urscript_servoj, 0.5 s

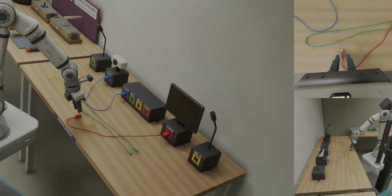R joints -52 1 136 11 26 -27, 282 319 62, 11 28 -95, 94 -34 0, 22. Torso joints 373. Base. Camera 1174 -862 1027, -37 79 -49, 84 51 20
servoj([-0.9157, 0.0227, 2.3777, 0.1925, 0.4583, -0.4655])
rq_move(204)
set_torso([0.373])
set_base([0.000, 0.000, 0.0000])

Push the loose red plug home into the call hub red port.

servoj([-0.8291, 0.0768, 2.3622, 0.4657, 0.5074, -0.7764])
set_base([0.000, 0.000, -0.0001])
